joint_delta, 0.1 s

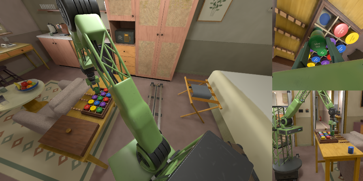R joints -6 38 111 0 31 11, 790 81 117, 0 0 -100, -8 -100 0, 49. Torso joints 609. Base. Camera 7 147 754, 58 -42 -70, -59 -81 0

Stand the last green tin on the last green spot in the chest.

R500503502500495500490 B500500500
